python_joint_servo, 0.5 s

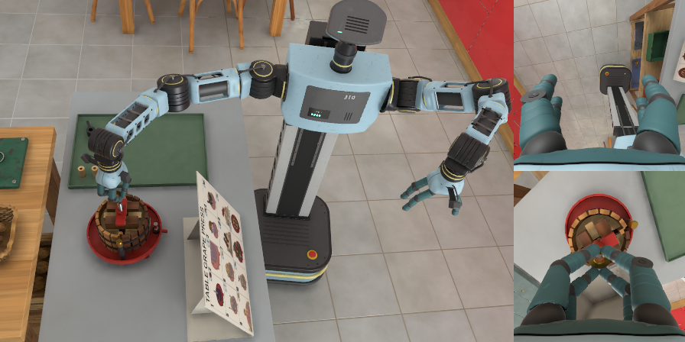R joints 84 74 -67 56 -102 103 1, 441 -624 245, 0 0 -100, -93 37 0, 0, tips 21 -6 130, 19 10 131, -19 7 131, -19 -8 131. L joints 141 37 -123 81 127 -98 125, 489 228 413, 0 0 -100, 0 -100 0, 112, tips 19 66 131, 19 -66 131, -19 -66 131, -19 66 131. Torso joints 736. Base. Camera 1238 -321 1453, -61 6 -79, -4 99 11
right.servo_j([1.458, 1.298, -1.164, 0.971, -1.773, 1.794, 0.026])
right.gripper.move(0.000)
right.move_thumb(0.021, -0.006, 0.130)
right.move_index(0.019, 0.010, 0.131)
right.move_middle(-0.019, 0.007, 0.131)
right.move_ring(-0.019, -0.008, 0.131)
left.servo_j([2.455, 0.652, -2.141, 1.421, 2.223, -1.714, 2.186])
left.gripper.move(0.112)
left.move_thumb(0.019, 0.066, 0.131)
left.move_index(0.019, -0.066, 0.131)
left.move_middle(-0.019, -0.066, 0.131)
left.move_ring(-0.019, 0.066, 0.131)
torso.move(0.736)
base.move(0.000, 0.000, 0.000)

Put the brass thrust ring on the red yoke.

right.servo_j([1.435, 1.293, -1.165, 0.991, -1.758, 1.776, 0.071])
right.move_thumb(0.019, 0.004, 0.125)
right.move_index(0.019, -0.009, 0.121)
right.move_middle(-0.019, -0.010, 0.121)
right.move_ring(-0.019, 0.011, 0.121)
